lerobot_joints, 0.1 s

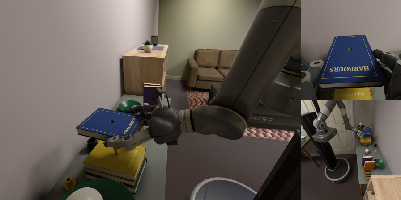R joints -73 48 -12 128 68 -70 117, 494 407 229, 90 25 -36, 24 -97 -8, 108, tips 0 -67 176, 30 61 178, 0 64 178, -30 95 176. Torso joints 902. Base. Camera 248 660 510, 47 -75 -46, -85 -53 2
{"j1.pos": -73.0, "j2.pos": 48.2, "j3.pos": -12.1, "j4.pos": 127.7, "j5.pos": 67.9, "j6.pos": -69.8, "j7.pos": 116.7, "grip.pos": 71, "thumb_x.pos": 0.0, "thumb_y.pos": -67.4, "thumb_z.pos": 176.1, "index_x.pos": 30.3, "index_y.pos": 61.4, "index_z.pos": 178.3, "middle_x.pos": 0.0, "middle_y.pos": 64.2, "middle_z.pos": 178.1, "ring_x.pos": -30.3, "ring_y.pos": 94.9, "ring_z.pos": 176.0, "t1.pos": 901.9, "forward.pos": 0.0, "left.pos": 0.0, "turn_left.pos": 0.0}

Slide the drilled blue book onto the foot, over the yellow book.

{"j1.pos": -73.4, "j2.pos": 49.9, "j3.pos": -12.0, "j4.pos": 127.0, "j5.pos": 68.4, "j6.pos": -71.2, "j7.pos": 117.7, "grip.pos": 61, "thumb_x.pos": 0.0, "thumb_y.pos": -34.0, "thumb_z.pos": 174.5, "index_x.pos": 30.3, "index_y.pos": 34.8, "index_z.pos": 176.4, "middle_x.pos": 0.0, "middle_y.pos": 34.1, "middle_z.pos": 176.3, "ring_x.pos": -30.3, "ring_y.pos": 95.7, "ring_z.pos": 175.8, "t1.pos": 902.0, "forward.pos": 0.0, "left.pos": 0.0, "turn_left.pos": 0.0}
